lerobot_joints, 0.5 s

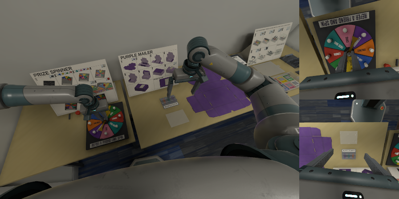R joints 53 46 -49 130 -103 115 -107, 462 -243 1019, 0 0 -100, 0 100 0, 128. L joints 79 46 -112 122 67 -70 87, 463 221 860, 0 0 -100, -9 100 0, 17. Torso joints 805. Base. Camera 125 -12 1518, 55 -9 -83, -17 -99 0
{"right_j1.pos": 52.8, "right_j2.pos": 45.6, "right_j3.pos": -49.4, "right_j4.pos": 130.2, "right_j5.pos": -102.9, "right_j6.pos": 114.7, "right_j7.pos": -107.4, "right_grip.pos": 100, "left_j1.pos": 79.4, "left_j2.pos": 45.6, "left_j3.pos": -111.9, "left_j4.pos": 121.7, "left_j5.pos": 66.6, "left_j6.pos": -69.5, "left_j7.pos": 87.1, "left_grip.pos": 13, "t1.pos": 805.1, "forward.pos": 0.0, "left.pos": 0.0, "turn_left.pos": 0.0}

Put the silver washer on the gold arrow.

{"right_j1.pos": 52.8, "right_j2.pos": 45.6, "right_j3.pos": -49.4, "right_j4.pos": 130.2, "right_j5.pos": -102.9, "right_j6.pos": 114.7, "right_j7.pos": -107.4, "right_grip.pos": 100, "left_j1.pos": 79.0, "left_j2.pos": 45.5, "left_j3.pos": -112.0, "left_j4.pos": 121.4, "left_j5.pos": 66.2, "left_j6.pos": -69.5, "left_j7.pos": 87.2, "left_grip.pos": 25, "t1.pos": 805.1, "forward.pos": 0.0, "left.pos": 0.1, "turn_left.pos": 0.0}
